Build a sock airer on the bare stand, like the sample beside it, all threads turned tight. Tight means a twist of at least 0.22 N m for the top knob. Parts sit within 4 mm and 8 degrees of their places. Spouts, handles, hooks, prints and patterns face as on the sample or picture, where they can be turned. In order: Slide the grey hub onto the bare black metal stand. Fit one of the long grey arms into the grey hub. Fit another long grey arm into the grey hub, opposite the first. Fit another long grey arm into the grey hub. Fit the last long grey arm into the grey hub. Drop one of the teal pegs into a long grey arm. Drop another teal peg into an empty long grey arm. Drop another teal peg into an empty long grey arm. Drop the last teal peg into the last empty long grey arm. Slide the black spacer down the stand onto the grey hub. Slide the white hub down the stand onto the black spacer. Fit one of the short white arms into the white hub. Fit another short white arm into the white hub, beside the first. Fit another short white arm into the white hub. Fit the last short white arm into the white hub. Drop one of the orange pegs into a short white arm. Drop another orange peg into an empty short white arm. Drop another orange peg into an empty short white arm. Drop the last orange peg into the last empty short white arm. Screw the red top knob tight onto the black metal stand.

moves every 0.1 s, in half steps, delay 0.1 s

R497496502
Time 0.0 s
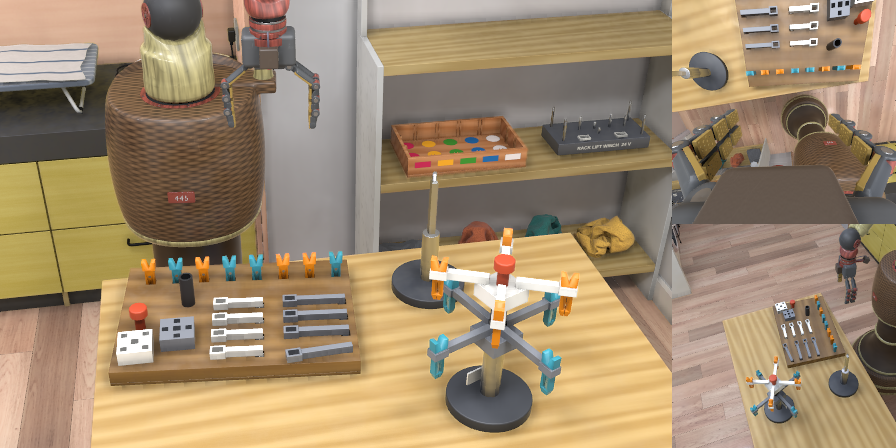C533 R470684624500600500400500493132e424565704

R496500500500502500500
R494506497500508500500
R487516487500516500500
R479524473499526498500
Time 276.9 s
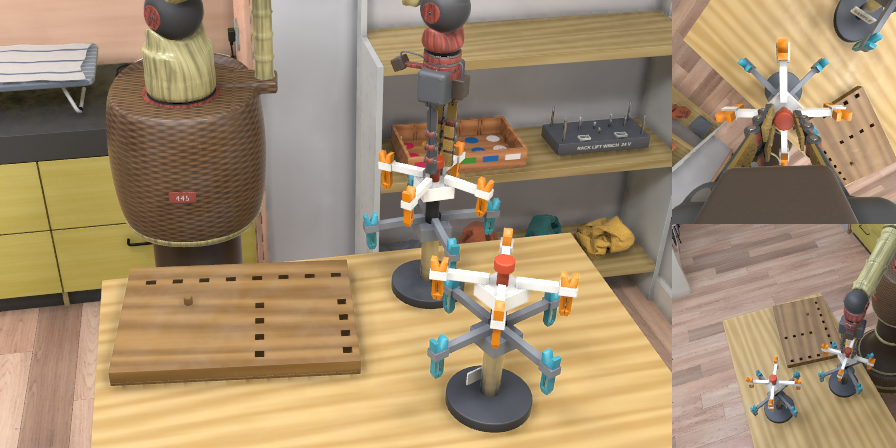C533 R544693611500600499451500413029e468594679

R496500505503544501500
R496500505502584499500
R496500505502564499500
hold
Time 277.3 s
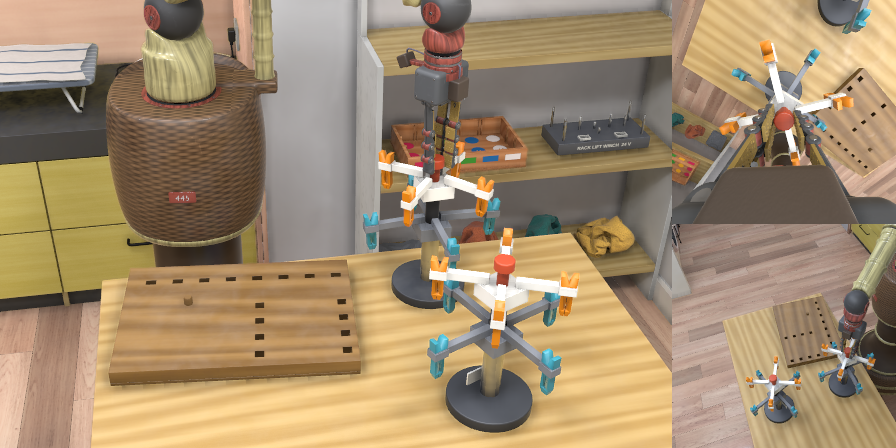C533 R544693611500600499427500431029e468594679

hold
hold
R496500505502546499500
R496500505502584499500
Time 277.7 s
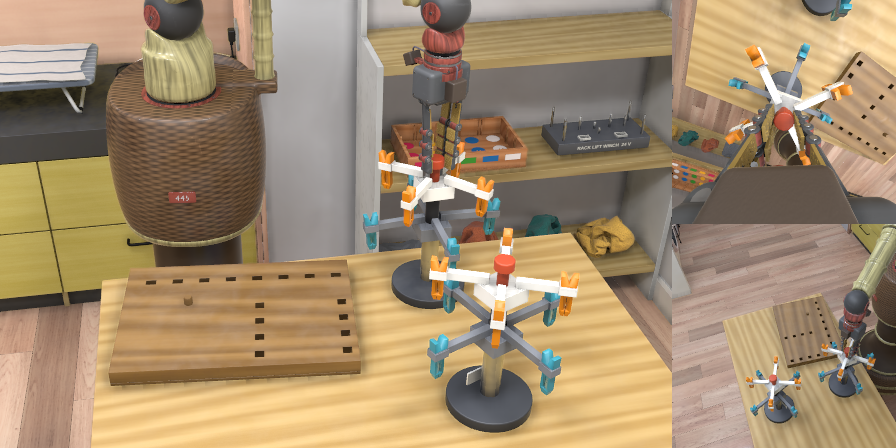C533 R544693611500600499421500439029e468594679

R496500505502564499500
R496500505502524499500
hold
hold
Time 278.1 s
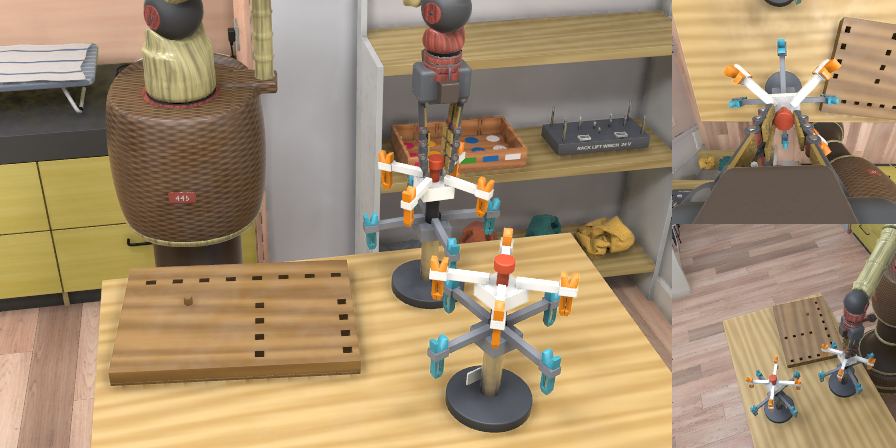C533 R544693611500600499403499476029e468595679

R496500505502546499500
R498500504501584497500
R498500504501564497500
R499500505499526498500
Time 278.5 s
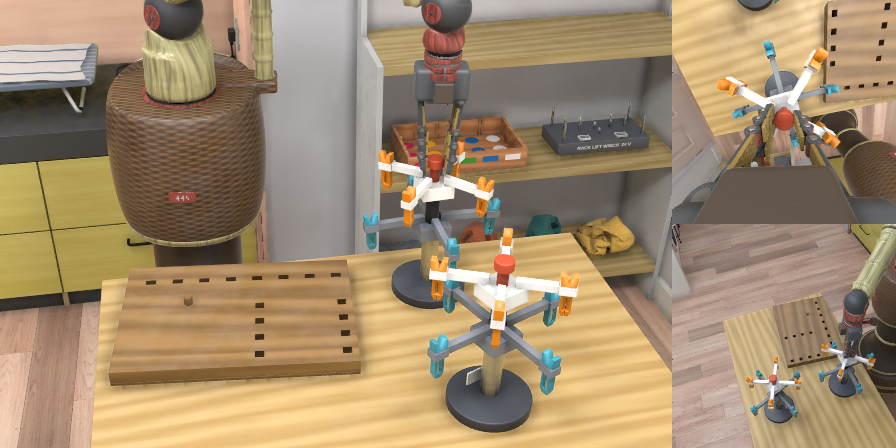C533 R544693611499600500400499507029e468595679

hold
hold
R498500504502522499500
R498500504502538499500
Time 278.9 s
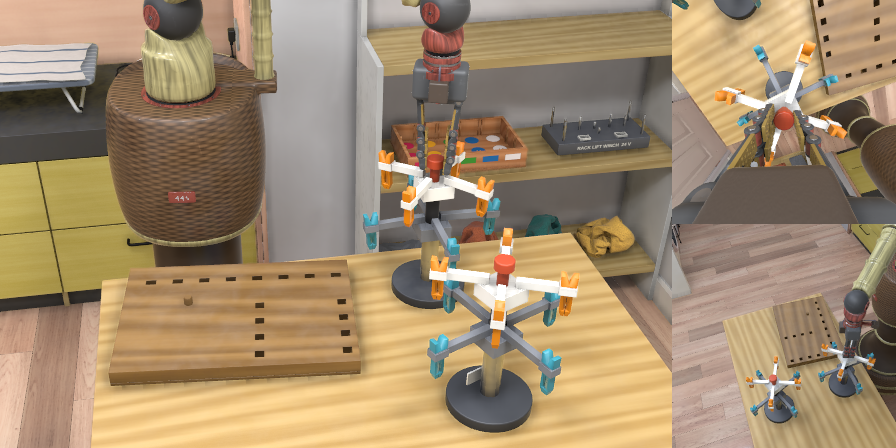C533 R544693611500600499401500517029e468594679

R498500504500528500500
R498500504500512500500
hold
hold
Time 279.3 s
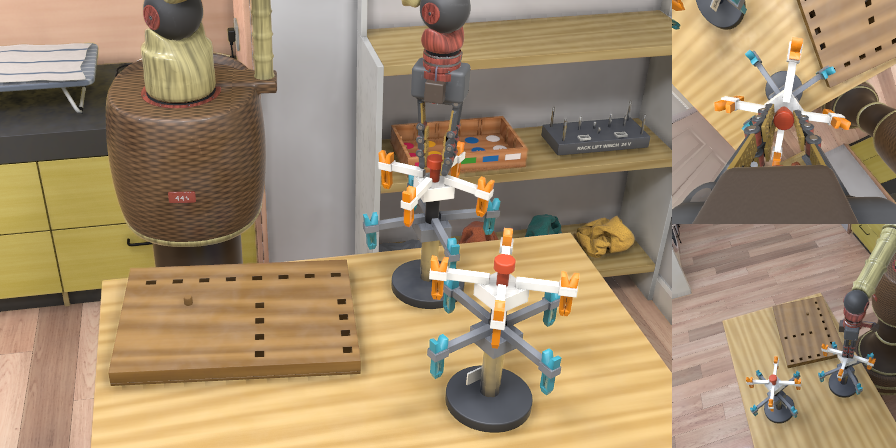C533 R544693611500600500406500533029e468594679

R498500504500504500518
hold
hold
hold
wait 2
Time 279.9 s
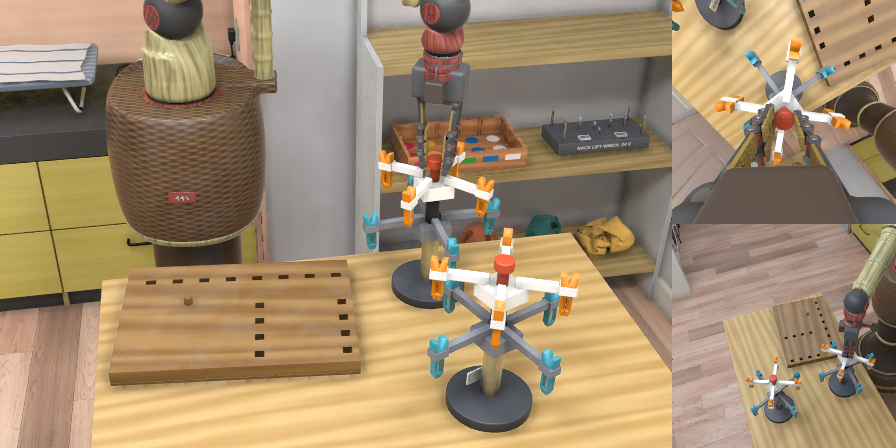C533 R544693611500600500406500534031e468594679

hold
hold
R497484502
R498466501
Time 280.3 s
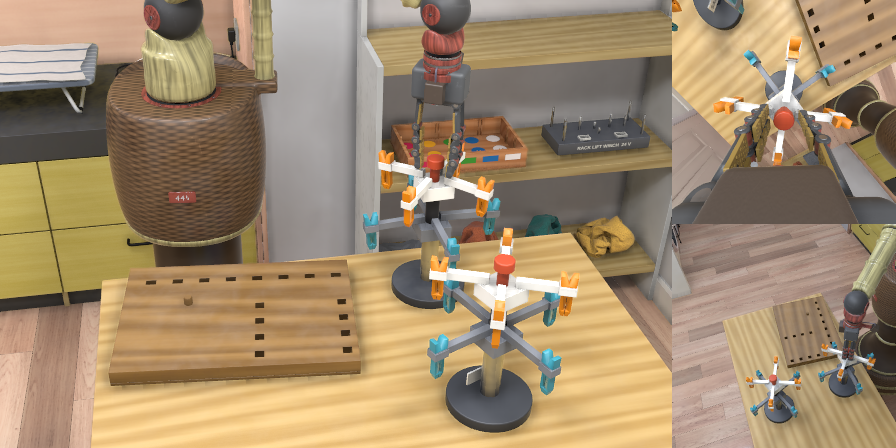C533 R544694611500600500406500535048e468594679

R498442504
R491422508
R477412520
R460416538
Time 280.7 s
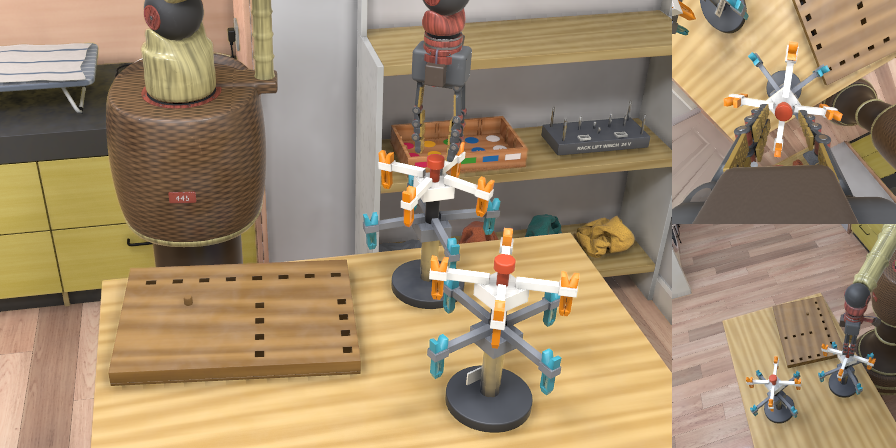C533 R544683611500600500406500535048e466591681

R444432551
R437448558
R443464552
R458478539
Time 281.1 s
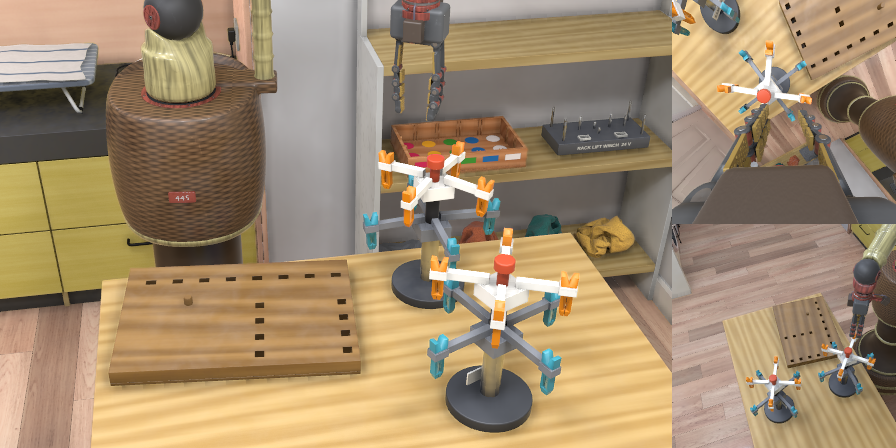C533 R533669621501600499406501535048e455579690

R477488520
R491494508
hold
hold
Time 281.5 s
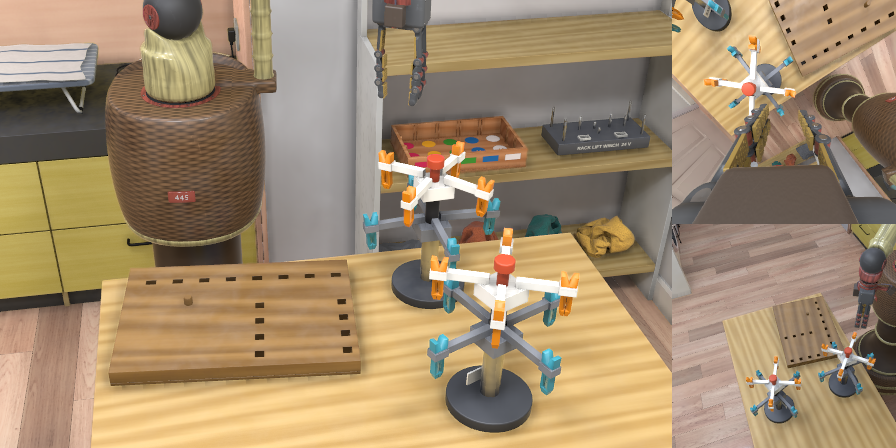C533 R527666626500600499406500535048e450575695

R496496505
hold
hold
hold
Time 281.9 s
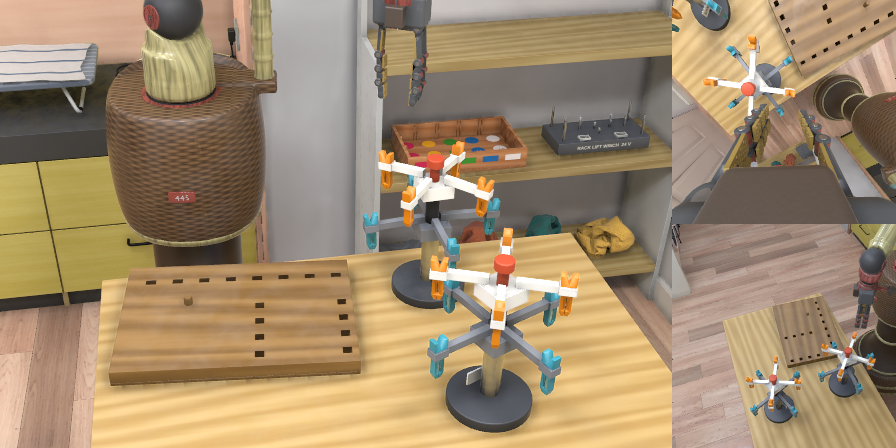C533 R527666626500600500406500535048e450575695

hold
R498496504
hold
hold
hold
